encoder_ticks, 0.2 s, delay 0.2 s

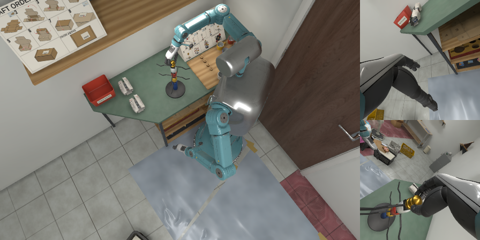R joints 92 37 -89 98 94 -56 -9, 474 -68 1165, 0 -2 -100, 36 93 -2, 24, tips 15 27 124, 24 66 125, 7 66 125. L joints -45 40 -5 108 -5 -22 44, 189 360 801, 0 0 -100, -100 0 0, 96, tips 15 12 123, 21 -106 124, 4 -106 125. Torso joints 456. Base. Camera -52 740 2586, 19 -31 -93, -89 -46 -3
3093,2465,1040,3166,3121,1416,1950,24,15,27,124,24,66,125,7,66,125,1531,2499,1988,3275,1993,1797,2553,96,15,12,123,21,-106,124,4,-106,125,456,0,0,2048

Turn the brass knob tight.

3116,2457,1010,3308,2779,1327,2596,10,16,41,120,23,59,123,6,56,122,1531,2500,1988,3276,1994,1796,2553,96,15,12,123,21,-106,124,4,-106,125,456,0,0,2048
